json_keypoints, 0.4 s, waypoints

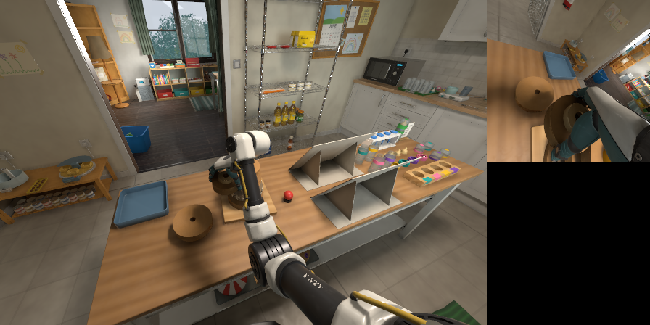R 570 -138 237, 1 1 -100, 69 72 1, 96, tips 14 -13 122, 21 107 123, 4 106 125, -12 103 122, -28 102 104. Base. Head -20 36. Camera 82 -33 706, 75 -28 -60, -34 -94 0
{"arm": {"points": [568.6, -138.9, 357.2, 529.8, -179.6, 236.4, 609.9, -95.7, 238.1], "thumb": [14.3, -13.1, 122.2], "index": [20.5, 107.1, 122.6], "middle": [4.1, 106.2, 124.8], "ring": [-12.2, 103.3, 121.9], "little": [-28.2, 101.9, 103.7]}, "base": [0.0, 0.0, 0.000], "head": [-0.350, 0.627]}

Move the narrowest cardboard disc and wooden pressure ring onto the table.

{"arm": {"points": [508.2, -155.1, 276.6, 476.8, -197.3, 155.6, 541.8, -108.8, 157.7], "thumb": [14.7, -1.6, 125.2], "index": [20.9, 101.0, 125.2], "middle": [4.1, 101.2, 125.2], "ring": [-11.8, 100.8, 122.5], "little": [-28.1, 102.5, 103.3]}, "base": [-0.1, -0.1, 0.000]}
